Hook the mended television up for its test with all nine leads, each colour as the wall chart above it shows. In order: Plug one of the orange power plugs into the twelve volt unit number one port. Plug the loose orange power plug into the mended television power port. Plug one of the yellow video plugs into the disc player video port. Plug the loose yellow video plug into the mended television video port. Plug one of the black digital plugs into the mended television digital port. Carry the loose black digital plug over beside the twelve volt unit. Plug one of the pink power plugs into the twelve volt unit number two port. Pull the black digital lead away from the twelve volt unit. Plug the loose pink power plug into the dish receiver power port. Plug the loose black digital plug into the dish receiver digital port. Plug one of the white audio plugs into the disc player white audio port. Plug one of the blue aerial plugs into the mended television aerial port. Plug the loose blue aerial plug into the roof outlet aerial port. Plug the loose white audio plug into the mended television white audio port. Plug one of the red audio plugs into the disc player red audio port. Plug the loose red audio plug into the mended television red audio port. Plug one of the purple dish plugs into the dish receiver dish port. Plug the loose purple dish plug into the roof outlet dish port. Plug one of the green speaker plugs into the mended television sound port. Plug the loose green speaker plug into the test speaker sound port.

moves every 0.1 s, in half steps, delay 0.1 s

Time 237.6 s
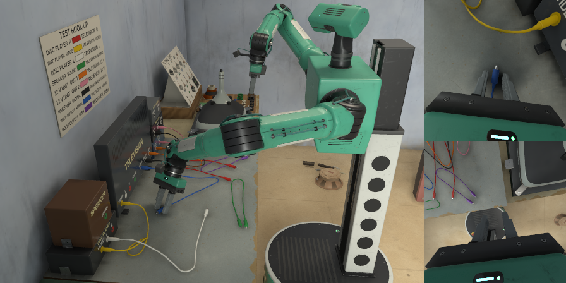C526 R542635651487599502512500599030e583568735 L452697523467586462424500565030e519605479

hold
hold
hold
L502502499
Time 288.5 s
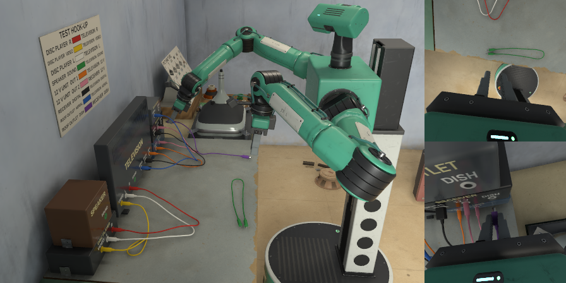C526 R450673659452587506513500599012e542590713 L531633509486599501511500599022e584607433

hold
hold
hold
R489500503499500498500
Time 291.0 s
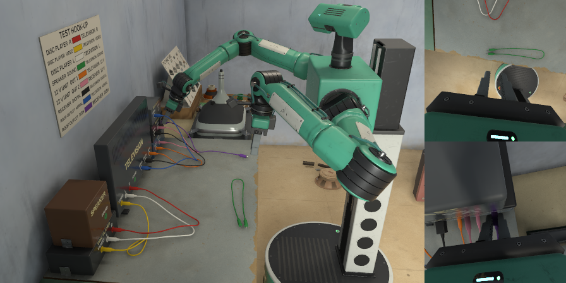C526 R442674660455589505512500599012e538593710 L530633509486599501511500599022e584607433

hold
R506498499500500500512
hold
hold
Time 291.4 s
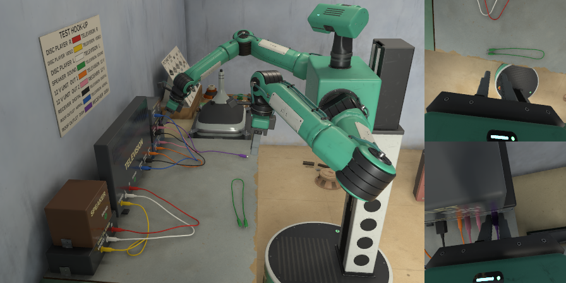C526 R443674660454588505512500599023e538593710 L531633509486599501511500599022e584607433

R501498502
R504496501
R517478498
R534462494500504500500
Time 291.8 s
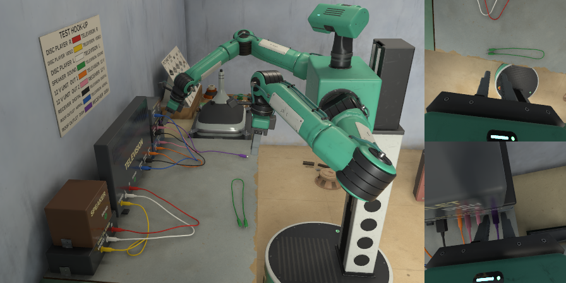C526 R444673660454589505512500599024e539592710 L531633509486599501511500599022e584607433

R551466486500528500500
R559480478500552500500e495460472
R560492474500562500500
R557498477500564500500
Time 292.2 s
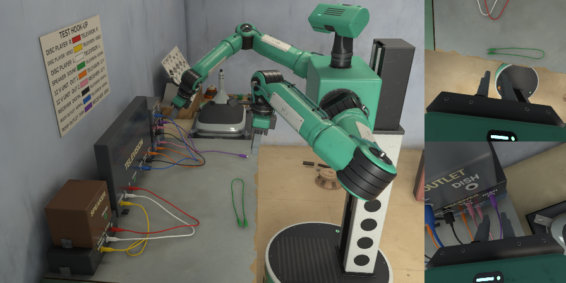C526 R454667656456588517538500593024e540585709 L531633509486599501511500599022e584607433

R555500478500564500500
R557500477500562500500
R557502477500562500500
R557504477498564500503e479494453
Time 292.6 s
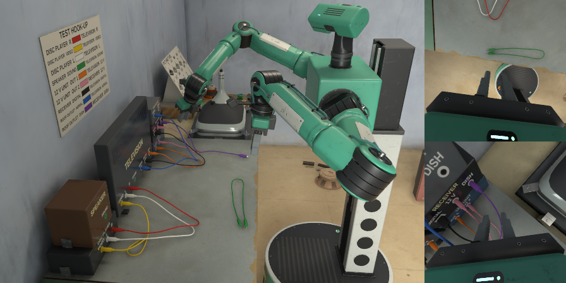C526 R467668651469588536576500565024e536581700 L531633509486599501511500599022e584607433

R555506477498564500500
R555506477500564500500
R557508477500564500500
R555508477500562500500
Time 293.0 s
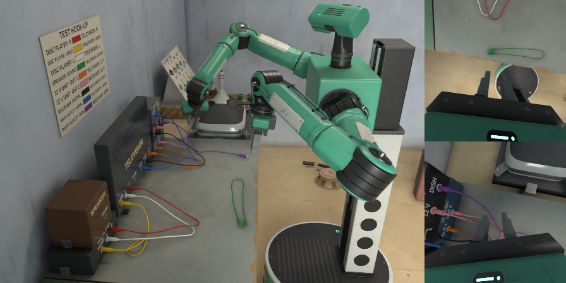C526 R479669646490588546598500521027e532581691 L531633509486599501511500599022e584607433

R555508477500562500500
R555510477500564500500e489510479
R555510477500564498500e491510485
R555510477500564498500e494512492
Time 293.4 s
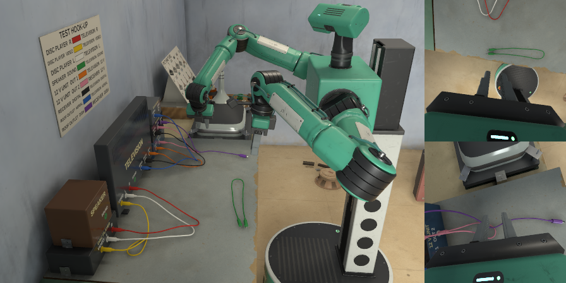C526 R490671640513588546596500473027e530583686 L531633509486599501511500599022e584607433

R555512477498564500500e496514501
R555512477498562500503
R555512477500562500500
R553512476500564500500
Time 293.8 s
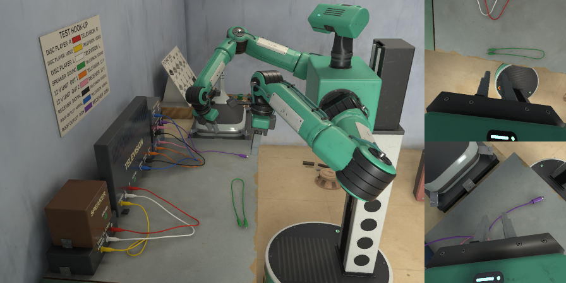C526 R502674635534587535573500431030e529585686 L531633509486599501511500599022e584607433

R553514476500564498500
R553514476499562498500e508504525
R553514476498562500500
R551514476500564500500
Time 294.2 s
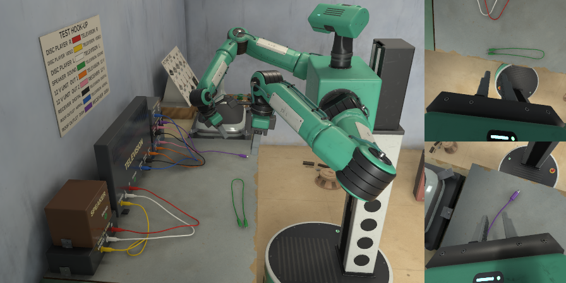C526 R514677629547587515532499405030e530586691 L531633509486599501511500599022e584607433

R551518476498564500500
R551518476498562500500
R551518478499562498500
R548520479499560498500
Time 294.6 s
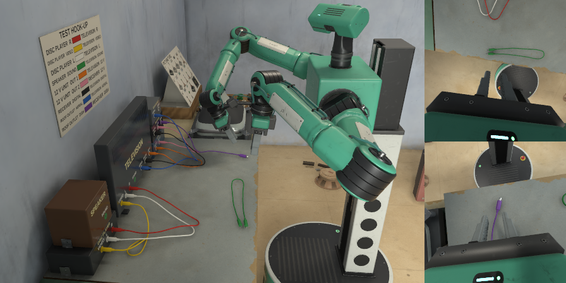C526 R525681623549587492485500401030e534587700 L531633509486599501511500599022e584607433

R539518483500548500500e515496522
R526512488500534500500e509494513
R514506495500518500500e504498507
R504500501498506500500
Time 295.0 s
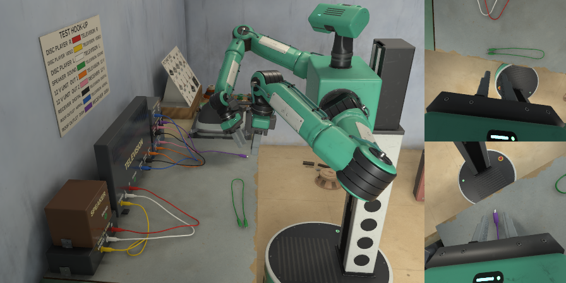C526 R532685620544586477453500412030e537587705 L531633509486599501511500599022e584607433

R501498502
hold
R502504500
R503524503502498500500
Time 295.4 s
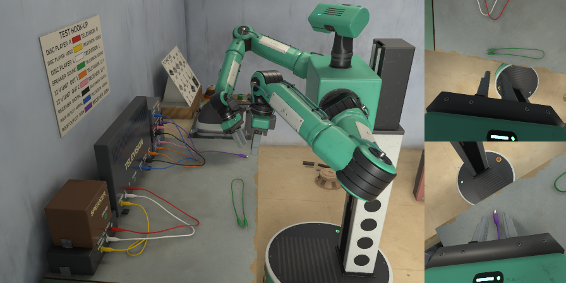C526 R532685620544586475452499412030e538587706 L531633509486599501511500599022e584607433

R505546505502496500500
R505552505
R503546503e488542499
R501534502e494542509
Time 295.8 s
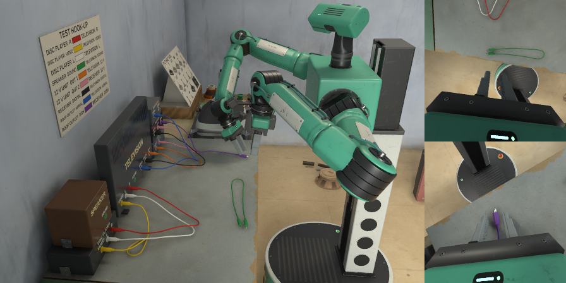C526 R533694620545586477454500411030e535591704 L531633509486599501511500599022e584607433

R501520502e497530505
R502508500e499516504
Re500508502
hold
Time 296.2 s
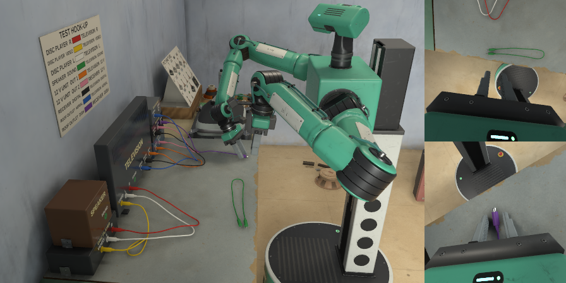C526 R533698621545586477454500411030e534598705 L531633509486599501511500599022e584607433

R502502500500500500470
hold
hold
hold
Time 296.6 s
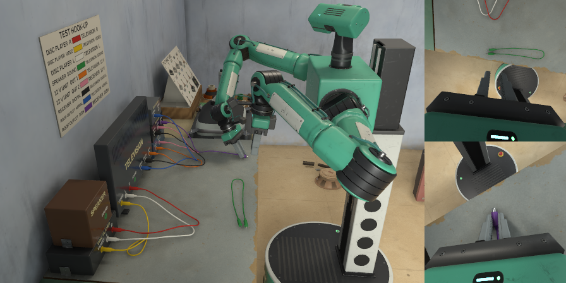C526 R533698621545586478454501411012e534598705 L531633509486599501511500599022e584607433

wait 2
R500476502498496501500
R497448503498488501500
R490428508500468500500
R485422511502450500500
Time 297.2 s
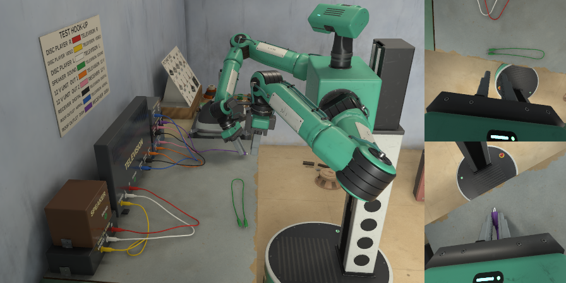C526 R532693621545587478458499409012e535595706 L531633509486599501511500599022e584607433

R479424511502442500500
R476430513500438500500
R471432516500438500500e489470460
R469434517502438500500e491466461
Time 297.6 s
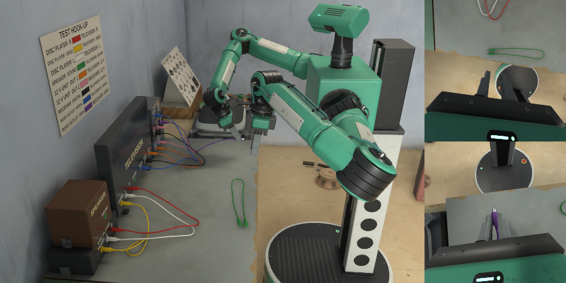C526 R528678623549587496493500400012e534588700 L531633509486599501511500599022e584607433

R467436519502438500500e493470463
R462440520500438500500
R458442520500438500500
R455444522500436500500
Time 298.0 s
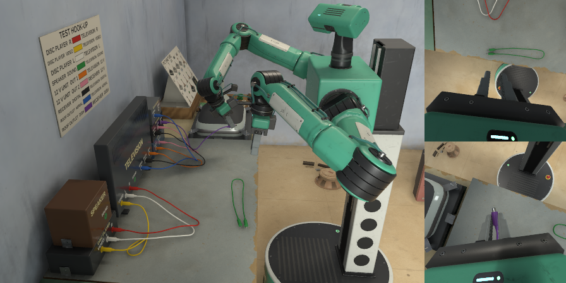C526 R519663627545587522545500411012e533581693 L531633509486599501511500599022e584607433

R453448525500436502500
R451452525500438502500
R448454526502438500500e509462480
R446456528502438500500e515450479
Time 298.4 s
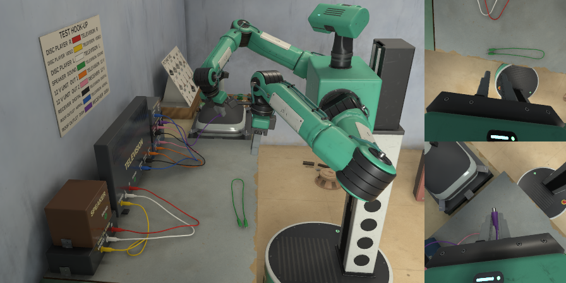C526 R508651632529587539581499442012e533577690 L531633509486599501511500599022e584607433

R444460527500436502500e514466493
R439466528500436502500e511486507
R437472530500438500500e509494513
R437476530500438500500
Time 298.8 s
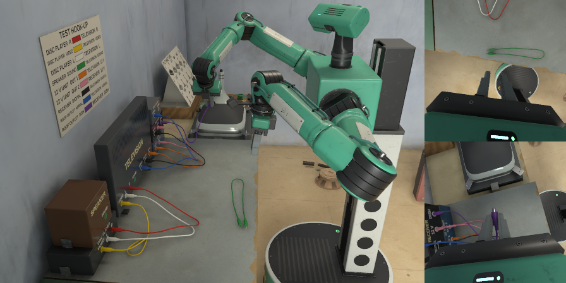C526 R495643637507587548599500486012e536570688 L531633509486599501511500599022e584607433

R435480529500436502500
R435486529500436502500
R433494529500438500500
R433502529500438500500
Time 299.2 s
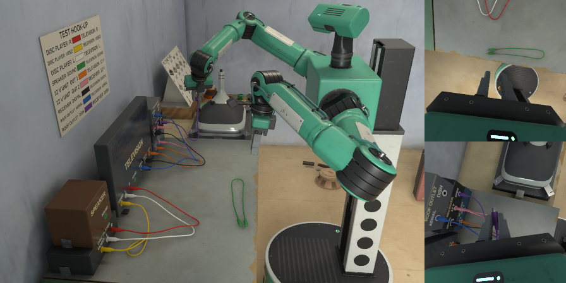C526 R480639643484587546594500533012e539570694 L531633509486599501511500599022e584607433

R433510529500436500500
R436516527500436500500
R438524526500438502500
R441534522500438502500
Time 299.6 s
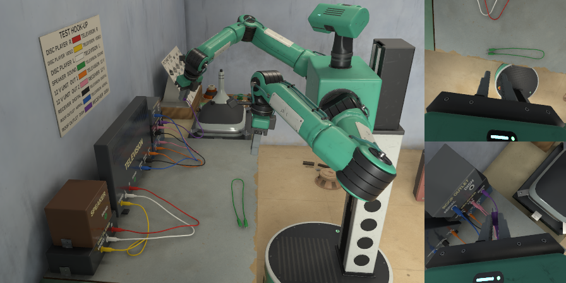C526 R465641649465588533568499573012e541575703 L531633509486599501511500599022e584607433

R446542520500438500500
R453546517500440500500
R466540512500452500500
R479530509500466502500
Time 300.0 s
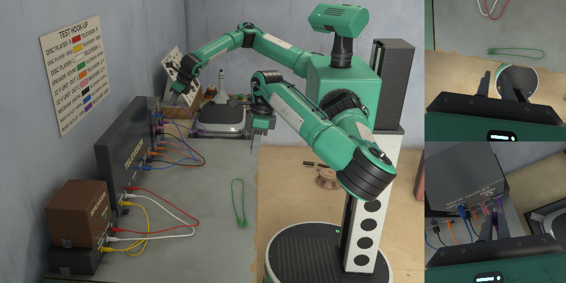C526 R452650653454588513528500596012e542585711 L531633509486599501511500599022e584607433

R493514504500482502500
hold
hold
R502498500
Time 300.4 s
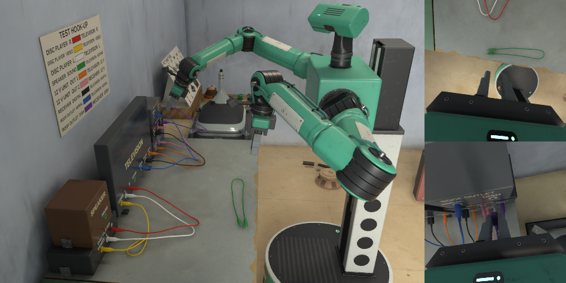C526 R449655654452588505512500599012e542589714 L531633509486599501511500599022e584607433

hold
hold
R491500504500500498500
R478502507499500496500
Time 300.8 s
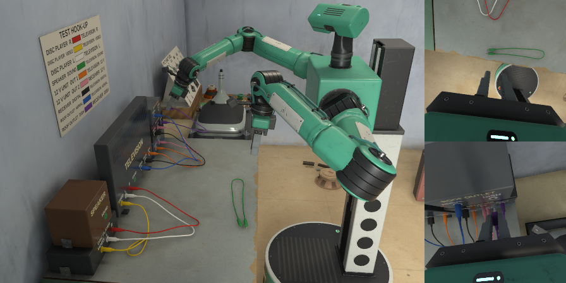C526 R449655654452588506512500599012e542589714 L531633509486599501511500599022e584607433

R478502505
R486500505
R491496504
R491496504
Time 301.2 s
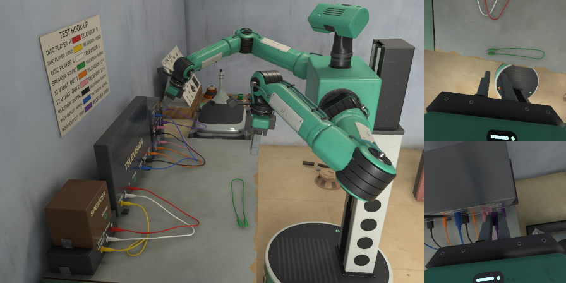C526 R444655655454589505512500599012e540591712 L531633509486599501511500599022e584607433

R489498501
R489500503
R491500502
hold
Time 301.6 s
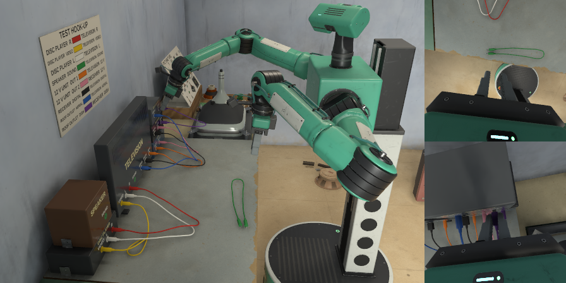C526 R443655655455589505512500599012e539591710 L531633509486599501511500599022e584607433

hold
R487500503
R483500504
R481500503
R481500503
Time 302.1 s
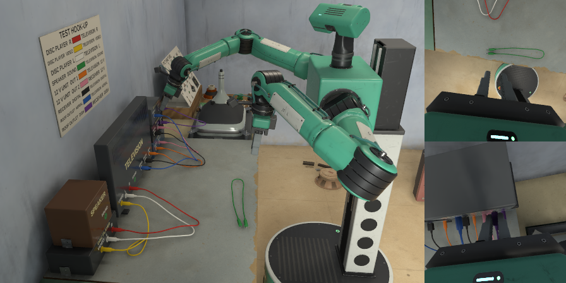C526 R442655655455589505512500599012e538592709 L531633509486599501511500599022e584607433

R481500503
R483500504
R487500503
R493500502
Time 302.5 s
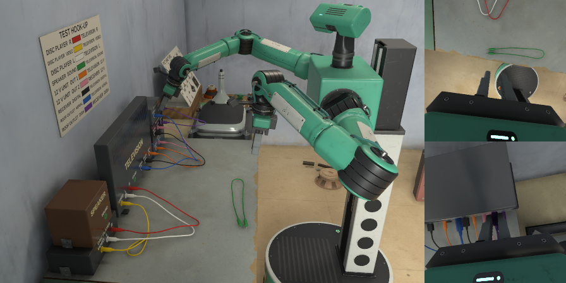C526 R442655655456590506512500599012e538592709 L531633509486599501511500599022e584607433

R500500502
R504500499
hold
hold
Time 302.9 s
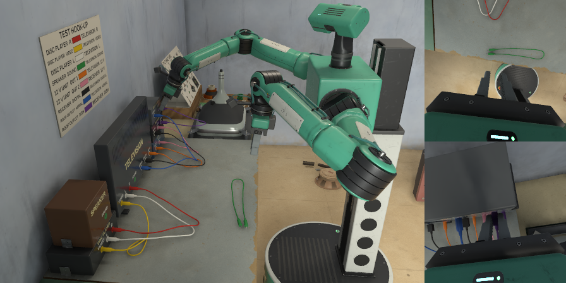C526 R442655655454589506512500599012e539591710 L530633509486599501511500599022e584607433

R504498499500498500511
hold
hold
hold
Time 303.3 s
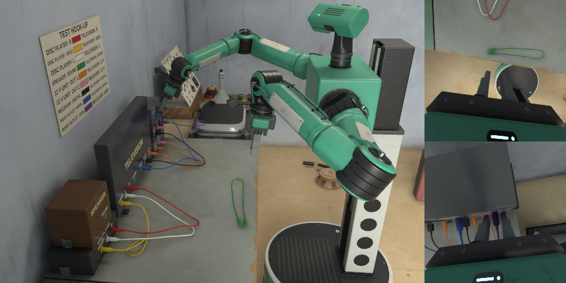C526 R442655655454589506512500599023e539591710 L531633509486599501511500599022e584607433

R504496501 L500500500500498500500
R516478500 L490518498500490502500
R535460500 L479540495499476506500
R563454497499500496500 L473550491500460510500
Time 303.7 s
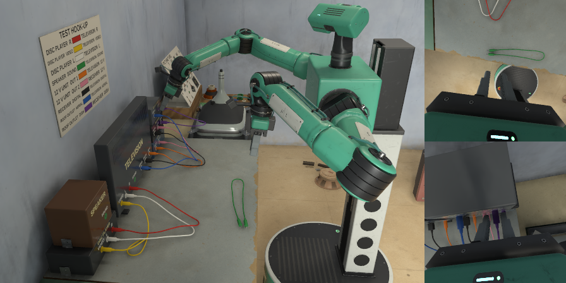C526 R443653655454589505511500599023e540590711 L529635509486599501508500600022e585607433

R588460495498500491500e536468529 L471550491499446512503
R600468496499500489500 L471550493497440514500
R604474497499502489500 L472550495497440514500
R604480497499502489500 L476552496495440513500
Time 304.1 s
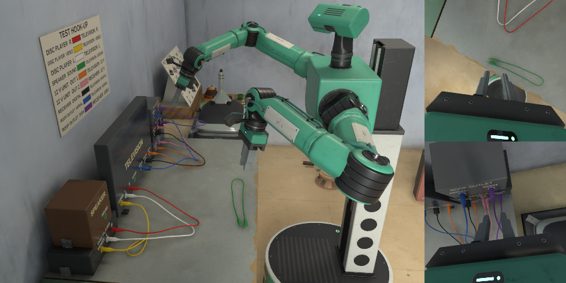C526 R460645654458591505511500599023e548584718 L523647506479597493470501595025e583608433

R606482495499500489500 L482550498493440511500e454464518
R606484495499500487500 L488550499491440510500e446468520
R606486495497500487500e539486526 L494550501491440512503e438480524
R608488496497500487500e539488526 L503552503491438510500
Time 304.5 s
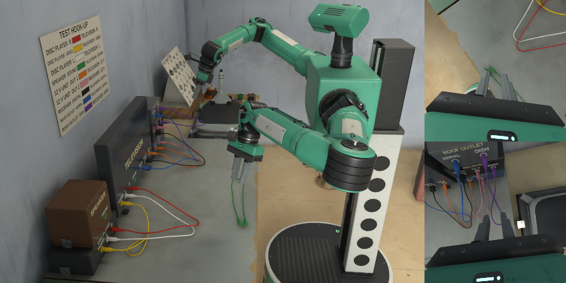C526 R483640653465594504512500599023e557580725 L518658505478595477431501572025e574603436

R608488496499500487500e537490524 L508550502490438508500
R608490496499500487500e535494523 L510552500488440505500
R608492496499500487500e536494521 L510552500488440505500
R608492496499500487500e536494521 L509552498489440503500
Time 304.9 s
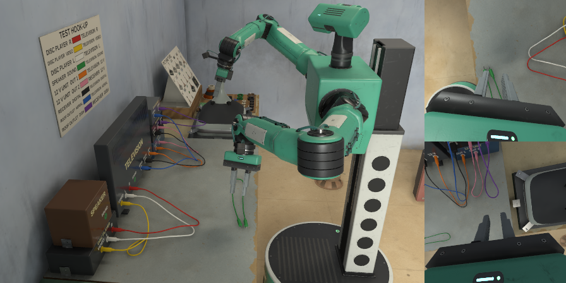C526 R506638652473596503512500599023e566578731 L519671505487591461406501533028e559599443

R608492496499500487500e534496519 L509550498489442503500
R607492493497500487500e533496516 L506538499491454502500e456516526
R602492494499500489500e531496516 L504526501494468501500e477542511
R581492495498500491500e524496510 L502514499496482499500e492540500
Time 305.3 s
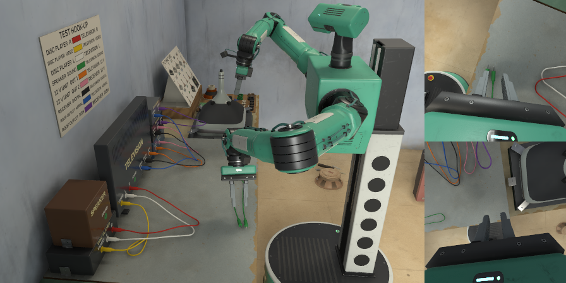C526 R526636651480598502512500599023e574577736 L520681505502587452400500495028e547601450

R559494496500500492500
R531496499
R510498500
hold
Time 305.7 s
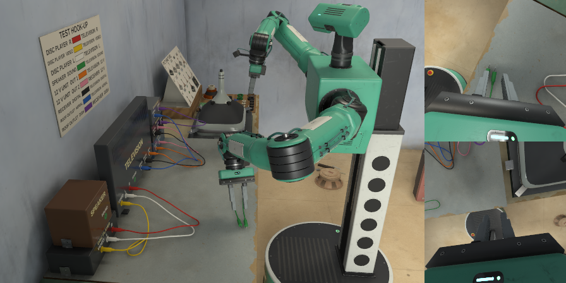C526 R542635650486599502512500599023e578576737 L520683505509586450401500484028e546606450

hold
hold
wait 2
R502500499 L502498499
hold
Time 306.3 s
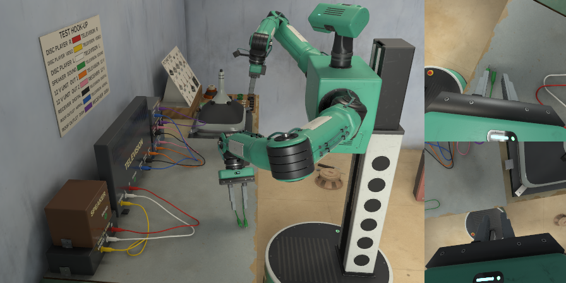C526 R542635650486599502512500599023e578576737 L520683505508586450401500484028e546606450

hold
hold
L499510512500500500491e494544499
Re500500500 L499522522e494588501
L499530522500500500492e496600501
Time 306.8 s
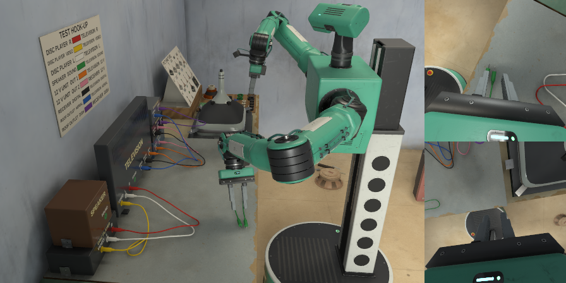C526 R542635650486599502512500599023e578576737 L520684506508586450401500484021e546609450

L497534520e496590507
L499542520e495580513
L500540516e495556513
L500528508500502502522
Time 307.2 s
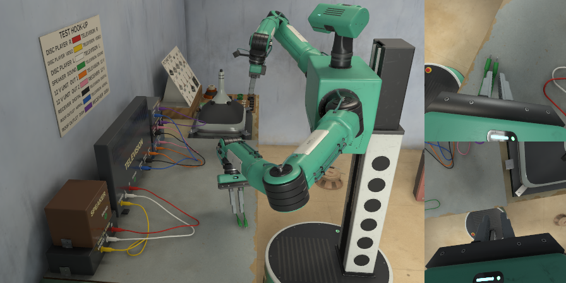C526 R542635650486599502512500599023e578576737 L519692510509586450401501484013e545629452

L501514502
hold
hold
L502498499502500500497
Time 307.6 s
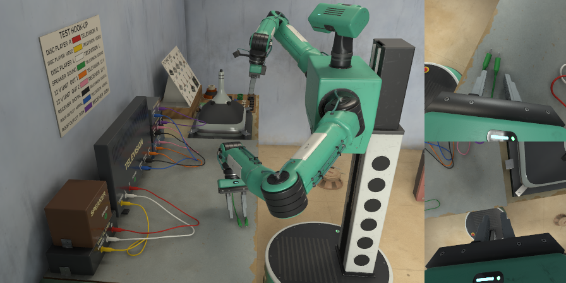C526 R542635650486599502512500599023e578575737 L519696511508586450401500485035e545633453

L502498492
L504498483500500500493
L506498475
L505500472
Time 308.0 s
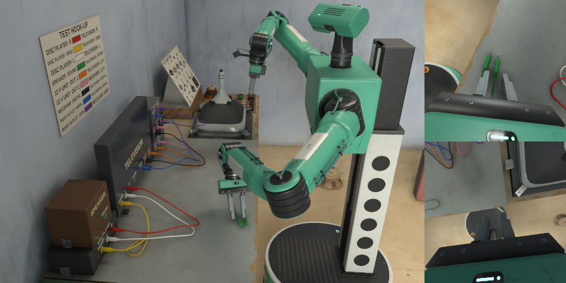C526 R542635650486599502512500599023e578575737 L519696510507587451401500485026e546632451

L503504478
L503510486
L502512490500500500474
hold
